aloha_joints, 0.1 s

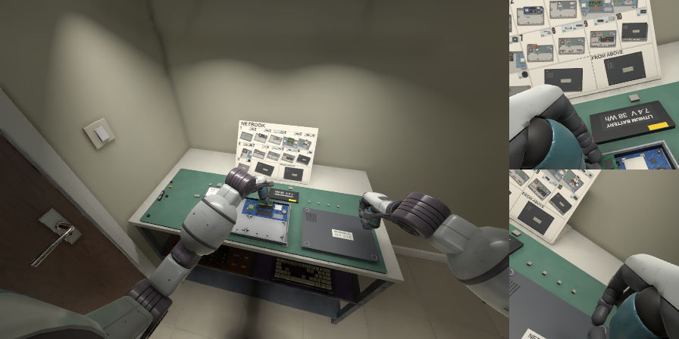R joints 41 62 -46 124 31 -69 56, 596 -280 144, 6 0 -100, 100 0 6, 0, tips 24 46 133, 27 71 135, 9 54 93. L joints 27 17 -21 106 18 -77 42, 680 88 62, 0 -34 -94, -99 -15 5, 0, tips 20 -44 154, 24 -69 156, 9 -56 79. Torso joints 554. Base. Head 13 41. Camera 130 19 722, 74 17 -65, 22 -98 0
[0.480, 0.296, -0.363, 1.844, 0.311, -1.338, 0.725, 0.00, 0.020, -0.044, 0.154, 0.024, -0.069, 0.156, 0.009, -0.056, 0.079, 0.711, 1.085, -0.804, 2.166, 0.536, -1.202, 0.979, 0.00, 0.024, 0.046, 0.133, 0.027, 0.071, 0.135, 0.009, 0.054, 0.093, 0.554, 0.000, 0.000, 0.000, 0.224, 0.714]

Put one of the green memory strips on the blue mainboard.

[0.467, 0.293, -0.363, 1.824, 0.318, -1.304, 0.714, 0.00, 0.022, -0.054, 0.151, 0.026, -0.061, 0.153, 0.009, -0.056, 0.080, 0.711, 1.085, -0.804, 2.166, 0.536, -1.201, 0.979, 0.00, 0.024, 0.047, 0.133, 0.027, 0.071, 0.135, 0.009, 0.055, 0.093, 0.554, 0.000, 0.000, 0.000, 0.223, 0.714]
